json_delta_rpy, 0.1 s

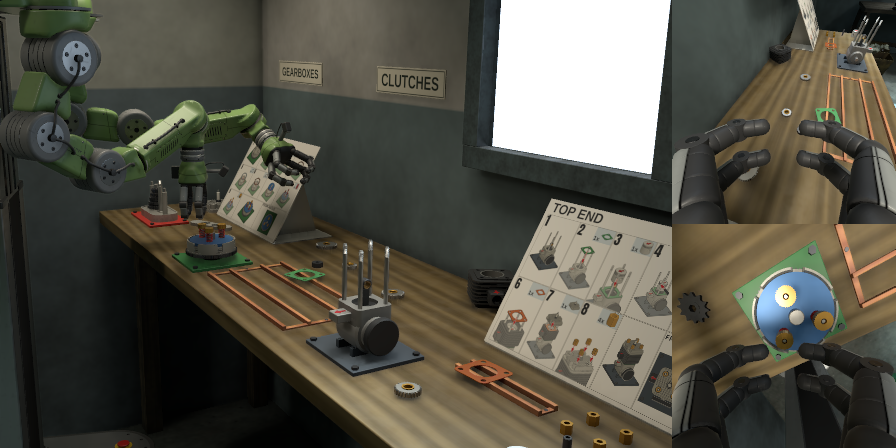R 354 56 109, 0 0 -100, -18 -98 0, 28, tips 18 -22 131, 18 22 131, -18 21 130, -18 -22 130. L 634 63 200, 45 -71 -54, -84 -54 0, 28, tips 18 22 130, 18 -22 130, -18 -22 131, -18 22 130. Base. Camera 270 -1861 548, 23 95 -23, 97 -23 1

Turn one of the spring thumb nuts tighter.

{"right": {"position": {"x": 0.4, "y": -0.3, "z": -4.8}, "grip": 0.22}}
